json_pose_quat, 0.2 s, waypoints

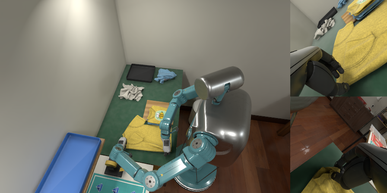R 250 184 25, 0 0 -100, -38 92 0, 0, tips 16 44 121, 22 56 125, 4 53 124. L 548 277 35, 3 -7 -100, -42 91 -8, 23, tips 15 -28 124, 21 -66 125, 4 -66 125. Base. Camera 164 594 1195, 30 -54 -78, -90 -43 -5
{"right": {"position": [0.250, 0.184, 0.025], "rotation": [0.001, 0.194, -0.981, -0.002], "gripper": 0.000, "thumb": [0.016, 0.044, 0.121], "index": [0.022, 0.056, 0.125], "middle": [0.004, 0.053, 0.124]}, "left": {"position": [0.548, 0.277, 0.035], "rotation": [0.006, -0.214, 0.976, -0.038], "gripper": 0.023, "thumb": [0.015, -0.028, 0.124], "index": [0.021, -0.066, 0.125], "middle": [0.004, -0.066, 0.125]}, "base": [0.000, 0.000, 0.000]}

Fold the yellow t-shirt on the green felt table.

{"right": {"thumb": [0.020, 0.070, 0.107], "index": [0.019, 0.034, 0.114], "middle": [0.004, 0.045, 0.119]}, "left": {"position": [0.548, 0.277, 0.024], "rotation": [0.010, -0.215, 0.975, -0.044], "middle": [0.004, -0.065, 0.125]}}
